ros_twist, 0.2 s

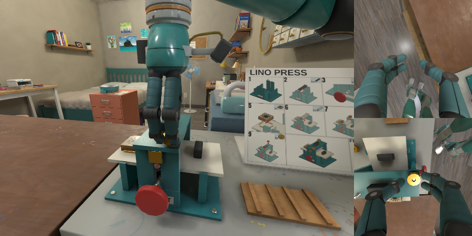R 392 -156 171, 0 0 -100, -75 66 0, 33, tips 0 -26 146, 12 25 147, -12 24 146. L 425 280 219, 38 17 -91, 41 -91 0, 27, tips 0 22 146, 12 -21 147, -12 -21 147. Base. Head -31 19. Camera 188 -48 268, 82 -48 -32, -51 -86 0

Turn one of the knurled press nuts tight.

right_twist: {linear: {x: 0.004, y: 0.004, z: 0.003}, angular: {x: 0.00, y: 0.00, z: 2.24}}
right_gripper: {position: 0.034}
right_thumb: {thumb_x: 0.000, thumb_y: 0.000, thumb_z: 0.000}
right_index: {index_x: 0.000, index_y: 0.000, index_z: 0.000}
right_middle: {middle_x: 0.000, middle_y: 0.000, middle_z: 0.000}
left_twist: {linear: {x: 0.000, y: 0.000, z: 0.000}, angular: {x: 0.00, y: 0.00, z: 0.00}}
left_gripper: {position: 0.026}
left_thumb: {thumb_x: 0.000, thumb_y: 0.000, thumb_z: 0.000}
left_index: {index_x: 0.000, index_y: 0.000, index_z: 0.000}
left_middle: {middle_x: 0.000, middle_y: 0.000, middle_z: 0.000}
cmd_vel: {linear: {x: 0.000, y: 0.000}, angular: {z: 0.00}}
head: {pan: 0.00, tilt: 0.00}
